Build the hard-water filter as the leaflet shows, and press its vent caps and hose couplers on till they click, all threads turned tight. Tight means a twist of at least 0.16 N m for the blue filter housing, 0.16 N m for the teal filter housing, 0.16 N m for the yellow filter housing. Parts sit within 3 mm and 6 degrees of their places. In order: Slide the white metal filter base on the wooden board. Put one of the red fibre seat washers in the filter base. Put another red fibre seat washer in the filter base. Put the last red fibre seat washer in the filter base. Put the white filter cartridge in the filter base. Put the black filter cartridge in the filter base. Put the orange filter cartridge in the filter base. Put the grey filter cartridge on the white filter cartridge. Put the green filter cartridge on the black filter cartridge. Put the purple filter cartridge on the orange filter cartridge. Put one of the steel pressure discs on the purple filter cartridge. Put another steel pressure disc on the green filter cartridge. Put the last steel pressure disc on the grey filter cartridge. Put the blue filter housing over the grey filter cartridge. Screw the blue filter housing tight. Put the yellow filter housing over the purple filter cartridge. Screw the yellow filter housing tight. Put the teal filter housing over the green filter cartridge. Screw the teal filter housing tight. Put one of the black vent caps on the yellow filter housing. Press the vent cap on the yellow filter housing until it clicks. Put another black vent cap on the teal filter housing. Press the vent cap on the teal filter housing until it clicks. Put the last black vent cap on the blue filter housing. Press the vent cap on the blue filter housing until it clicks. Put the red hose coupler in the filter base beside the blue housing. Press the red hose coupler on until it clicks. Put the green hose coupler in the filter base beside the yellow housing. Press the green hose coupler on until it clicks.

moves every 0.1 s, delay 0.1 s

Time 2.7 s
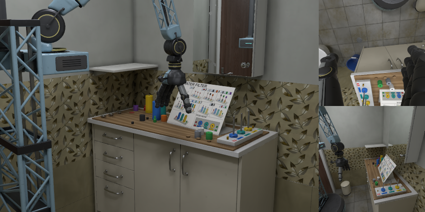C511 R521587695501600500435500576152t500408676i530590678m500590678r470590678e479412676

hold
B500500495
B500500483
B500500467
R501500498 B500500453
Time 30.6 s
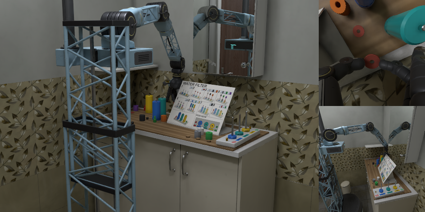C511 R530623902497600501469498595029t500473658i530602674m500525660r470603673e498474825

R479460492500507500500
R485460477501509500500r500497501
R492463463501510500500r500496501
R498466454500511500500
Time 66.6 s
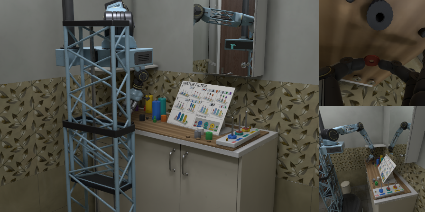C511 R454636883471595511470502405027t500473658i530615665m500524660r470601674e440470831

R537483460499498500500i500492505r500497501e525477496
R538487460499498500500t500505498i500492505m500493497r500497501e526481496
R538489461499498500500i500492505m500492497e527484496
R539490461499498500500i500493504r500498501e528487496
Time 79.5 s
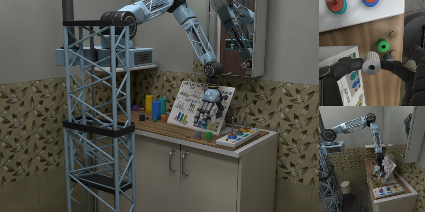C511 R578622774500600500426500433032t500471657i530595676m500526660r470599675e521458809

R519481479500470500500
R519481480500469500500
R520481479500470500500e512489485
R520480479500470500500
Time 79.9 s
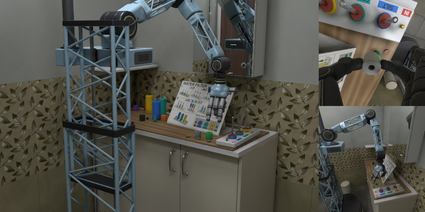C511 R586614765500600500463500407032t500471657i530595676m500526660r470599675e527452802

R519481479500470500500
R519482479500470500500
R520486478500471500500
R520490478500473500500
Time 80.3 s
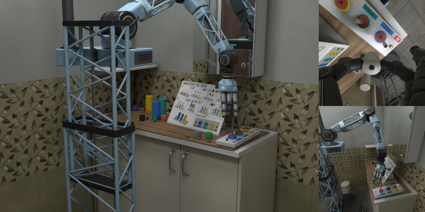C511 R595606756500600500506500400032t500471657i530595676m500526660r470599675e533446794

R517496482500478500500
R512501486500484500500e513503488
R506503492500492500500e507504495
R502501498500497500500
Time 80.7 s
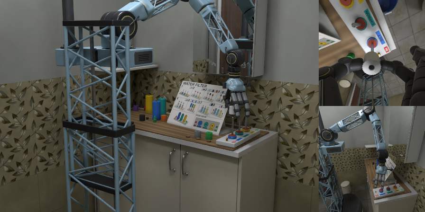C511 R601605749500600500535500406032t500471657i530595676m500526660r470599675e539444786

hold
hold
R500506500500501498500
R500512500501501496500
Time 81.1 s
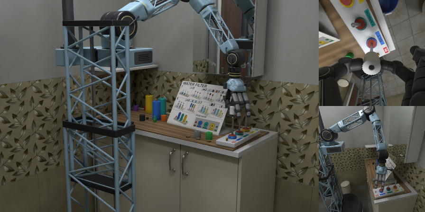C511 R601605749500600500536500407032t500471657i530595676m500526660r470599675e540445786

R499515500501500497500
R500514500
R500520501
R500528501
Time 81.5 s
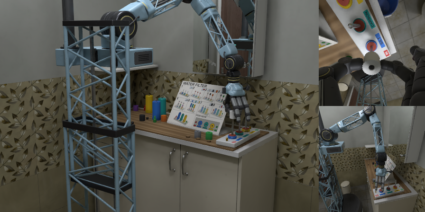C511 R601611749503600501536500407032t500471657i530595676m500526660r470599675e543447784

R500533500e513525498
R500534499e513526498
R500532500e512525497
R499529500e511522496
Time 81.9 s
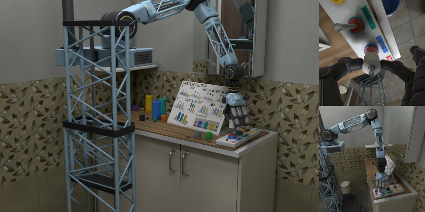C511 R601625749503600501536499407032t500471657i530595676m500526660r470599675e548457783

R500521500e508516497
R499512500e505510498
R500505500
R500501500
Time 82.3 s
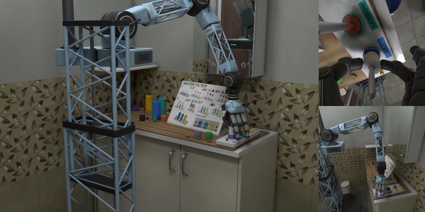C511 R601633749503600501536500407032t500471657i530595676m500526660r470599675e551464782

hold
hold
R500500500t500503499m500495499
R500501500t500499500m500499500
Rm500501500
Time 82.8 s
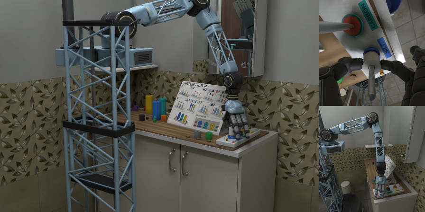C511 R601634749503600501536499407032t500471657i530595676m500526660r470599675e551464782

Rt500499500
Rt500499500m500501500
Rm500501500
Rt500495500i500502499m500505499r500502499
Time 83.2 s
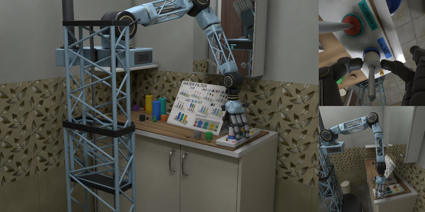C511 R601634749503600501536499407035t500469657i530595676m500528660r470599675e552465782

Rt500493501i500515492m500507500r500513492
Rt500495500i500517491r500516490
Ri500516490m500503500r500516490
R500499500i500515490m500501500r500514489
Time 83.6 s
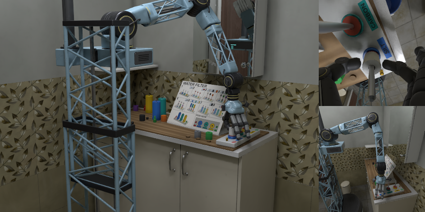C511 R601634749503600501536499407046t500464658i530606670m500534660r470609669e552465782

R498493499500499500500i500513491r500510492
R495486499500497500500i500509493r500507494
R486478498500493500500i500504496
R477472498500488500500i500502498
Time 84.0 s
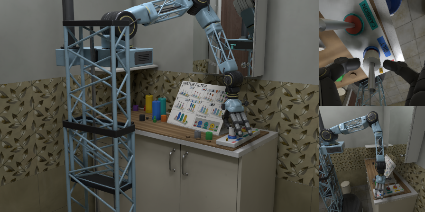C511 R601631749504600501538499407048t500463657i530622659m500534660r470623658e551462782

R470467506500483500500i500501499
R465467517500480501500e476461506
R465470529500478501500i500504496e470466514
R467475536499477501500e468471517
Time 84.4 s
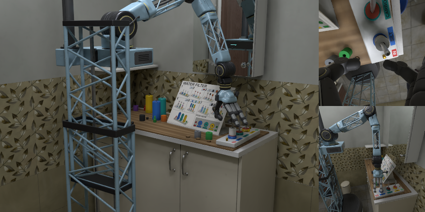C511 R589618752504600502558499418048t500463657i530622659m500534660r470624657e545445781

R467481540499477501500e469476516
R466487541500477501500i500503497e471481516
R465492541500478501500i500503497
R464495541500479501500
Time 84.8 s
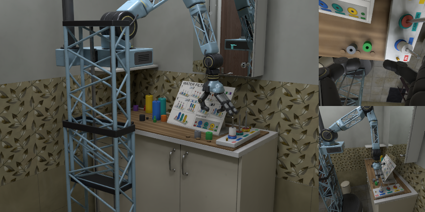C511 R575609768503600502582499442048t500463657i530621660m500534660r470624657e532434787

R464496541500479501500
R464497541500478501500i500503497
R464497541500478500500e469495520
R464498542500478500500e467496521
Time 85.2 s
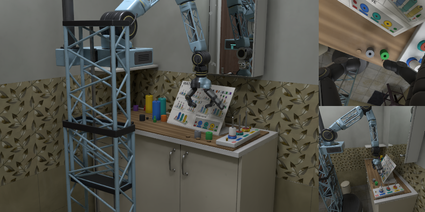C511 R560607785502600502596499471048t500463657i530620661m500534660r470624657e521429793

R463498542499478500500i500503497e467497519
R463499540499478501500e468498518
R464499540500478501500i500503497e466499519
R463500540500478500500i500503497e465501519
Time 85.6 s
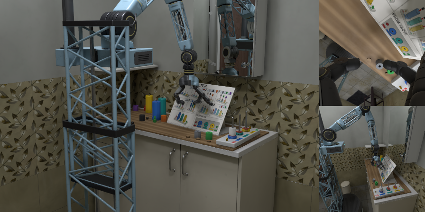C511 R544607803501600501600499504048t500463657i530619662m500534660r470624657e507428801

R462501540500478500500i500506494e463502518
R462501540500478500500
R462501539500478500500
R462501539500477500500
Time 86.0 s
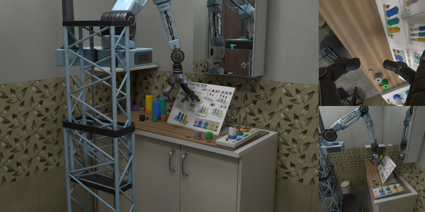C511 R528607820501600501593499536048t500463657i530618663m500534660r470624657e491429809

R462502539500477500500
R461503539500478500500e461508514
R461504539500478500500e461509513
R462505539500478500500e463510512
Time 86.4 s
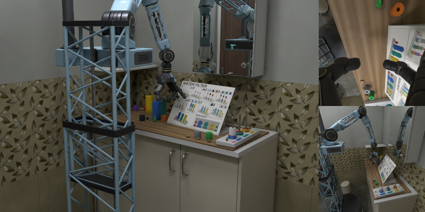C511 R512608837500600501576499565048t500463657i530619662m500534660r470624657e474431815

R464506539500478500500e466512511
R465507541501478500500e469514510
R466510541501478500500e471517510
R467512541500478500500e474520510
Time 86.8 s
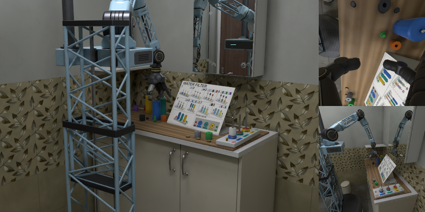C511 R496610854500600501551499586048t500463657i530619662m500534660r470624657e458437820

R468520538500478500500e480525511
R469527533501479500500
R472535526501482500500
R477537520500484500500
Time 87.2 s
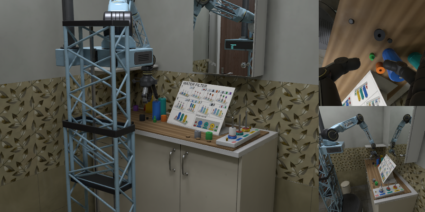C511 R481618870500600500521500598048t500463657i530619662m500534660r470624657e449448825

R483534513500488501500
R490525508501493501500
R496513503
R499504501
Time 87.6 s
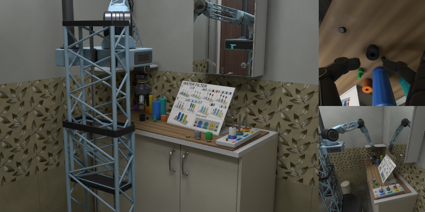C511 R474632877500600499503501600048t500463657i530619662m500534660r470624657e447461830

hold
R501500499500500500500
R501501499
R501509500
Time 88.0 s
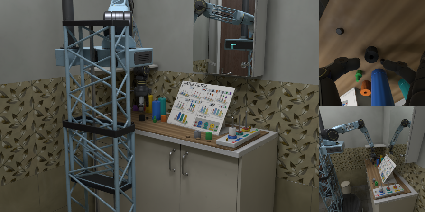C511 R473633877500600500502500600048t500463657i530619662m500534660r470624657e447462830

R502518500
R502523500
R501521500
R500515499
